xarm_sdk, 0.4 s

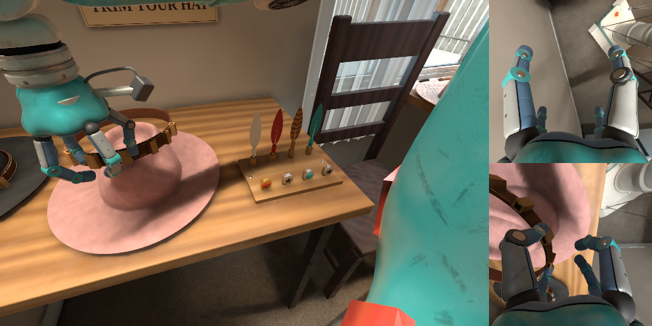R 436 -105 147, -1 -1 -100, -17 98 -1, 54, tips 0 -49 123, 17 0 118, 0 18 118, -50 0 123. L 362 415 415, 0 0 -100, 0 -100 0, 126, tips 0 73 123, 73 0 123, 0 -73 123, -73 0 123. Base. Head -50 40. Camera 131 -64 351, 49 -58 -65, -76 -65 0
right.set_servo_cartesian([435.6, -105.0, 147.5, -179.6, -0.8, -169.9])
right.set_gripper_position(361)
right.move_thumb(0.0, -49.3, 122.9)
right.move_index(17.5, 0.0, 117.8)
right.move_middle(0.0, 17.7, 117.9)
right.move_ring(-50.4, 0.0, 122.9)
left.set_servo_cartesian([362.4, 415.1, 415.2, 180.0, 0.1, 0.0])
left.set_gripper_position(850)
left.move_thumb(0.0, 72.7, 123.1)
left.move_index(72.8, 0.0, 123.1)
left.move_middle(0.0, -72.8, 123.1)
left.move_ring(-72.8, 0.0, 123.1)
base.move(0.0, 0.0, 0.0)
head.move(-49.5, 40.3)

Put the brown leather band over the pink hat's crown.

right.set_servo_cartesian([434.7, -107.0, 75.8, -179.5, -0.9, -169.2])
right.set_gripper_position(260)
right.move_thumb(0.0, -29.9, 120.2)
right.move_index(17.6, 0.0, 117.3)
right.move_middle(0.0, 17.9, 118.0)
right.move_ring(-22.4, 4.0, 117.9)
left.set_servo_cartesian([362.3, 415.0, 415.3, 180.0, 0.0, 0.0])
head.move(-49.4, 40.3)
